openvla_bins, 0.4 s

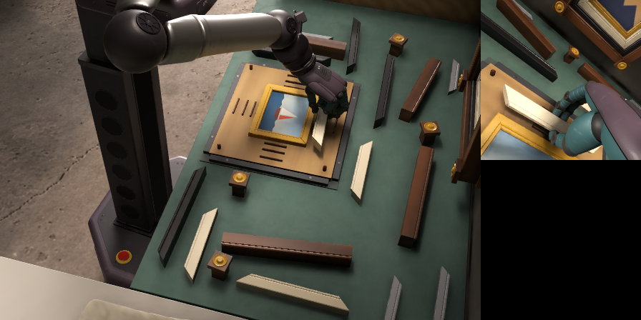R 184 -111 1403, -1 65 76, 97 20 -16, 19, tips 15 29 124, 24 62 125, 6 63 125, -10 43 56, -22 42 51. Base. Camera 1043, 0 -66 -75

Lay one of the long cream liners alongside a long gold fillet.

128 130 130 128 129 129 10 128 128 128 128 128 128 128 128 128 128 128 128 128 128 128 128 128 128
